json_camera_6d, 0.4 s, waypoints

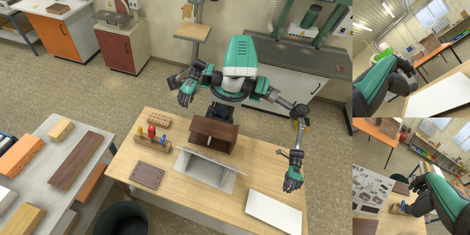R 70 -80 1020, -5 76 65, -55 52 -65, 42, tips 15 18 124, 21 75 125, 4 75 125, -13 76 122, -28 78 109. L 622 405 1016, -32 93 19, 27 -10 96, 20, tips 15 -30 124, 24 -64 126, 6 -64 125, -10 -40 66, -21 -39 60. Base. Camera 1209, 3 -60 -80
{"right": {"position": [0.070, -0.080, 1.020], "rotation": [0.832, 0.389, -0.396, -0.553, 0.518, -0.653], "gripper": 0.042, "thumb": [0.015, 0.018, 0.124], "index": [0.021, 0.075, 0.125], "middle": [0.004, 0.075, 0.125], "ring": [-0.013, 0.076, 0.122], "little": [-0.028, 0.078, 0.109]}, "left": {"position": [0.622, 0.405, 1.016], "rotation": [-0.906, -0.361, 0.221, 0.273, -0.098, 0.957], "gripper": 0.020, "thumb": [0.015, -0.030, 0.124], "index": [0.024, -0.064, 0.126], "middle": [0.006, -0.064, 0.125], "ring": [-0.010, -0.040, 0.066], "little": [-0.021, -0.039, 0.060]}, "base": [0.000, 0.000, 0.000]}

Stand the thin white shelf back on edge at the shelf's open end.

{"right": {"position": [0.069, -0.080, 1.020], "rotation": [0.832, 0.389, -0.396, -0.553, 0.518, -0.653], "gripper": 0.042, "thumb": [0.015, 0.018, 0.124], "index": [0.021, 0.075, 0.125], "middle": [0.004, 0.076, 0.126], "ring": [-0.013, 0.076, 0.122], "little": [-0.028, 0.078, 0.109]}, "left": {"position": [0.630, 0.483, 1.095], "rotation": [-0.897, -0.373, 0.237, 0.273, -0.045, 0.961], "gripper": 0.020, "thumb": [0.015, -0.029, 0.125], "index": [0.024, -0.065, 0.126], "middle": [0.006, -0.065, 0.125], "ring": [-0.010, -0.040, 0.067], "little": [-0.021, -0.039, 0.060]}, "base": [0.000, 0.000, 0.000]}
